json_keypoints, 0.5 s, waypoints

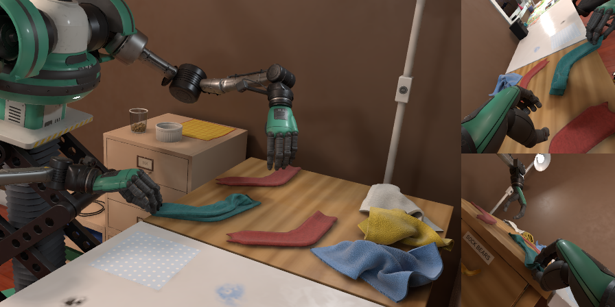R 357 -100 188, 70 11 -71, 70 11 71, 0, tips 16 43 122, 22 57 125, 4 55 125, -13 53 122, -28 54 110. L 586 112 263, 1 0 -100, -25 97 0, 42, tips 15 -18 124, 21 -75 125, 4 -75 126, -13 -76 122, -27 -78 109. Base. Camera 748 -1023 670, -22 92 -33, 97 25 7
{"right": {"points": [273.4, -113.9, 273.5, 350.0, -101.4, 181.4, 364.0, -99.1, 195.5], "thumb": [16.3, 42.9, 122.0], "index": [21.5, 57.5, 124.7], "middle": [4.4, 55.5, 124.6], "ring": [-12.6, 52.8, 121.9], "little": [-28.0, 54.3, 109.5]}, "left": {"points": [585.1, 112.0, 382.7, 578.3, 142.5, 262.8, 593.5, 82.5, 262.6], "thumb": [15.2, -18.4, 124.3], "index": [21.1, -75.2, 125.4], "middle": [3.7, -75.4, 125.6], "ring": [-12.8, -75.7, 121.7], "little": [-27.3, -77.6, 109.3]}, "base": [0.0, 0.0, 0.000]}

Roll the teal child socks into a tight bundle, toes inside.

{"right": {"points": [299.9, -109.7, 296.9, 353.9, -101.9, 189.5, 370.7, -99.5, 200.1], "thumb": [16.3, 52.8, 118.1], "index": [20.9, 49.8, 121.8], "middle": [4.6, 51.9, 123.2], "ring": [-12.5, 53.2, 121.8], "little": [-28.0, 54.0, 109.5]}, "left": {"points": [584.7, 111.3, 382.9, 577.8, 141.8, 262.9, 593.4, 81.8, 262.8], "thumb": [15.5, -18.4, 124.3], "index": [21.1, -75.8, 125.4], "middle": [3.8, -75.5, 125.5], "ring": [-12.8, -76.4, 121.7], "little": [-27.3, -78.3, 109.3]}, "base": [0.8, -0.2, 0.000]}
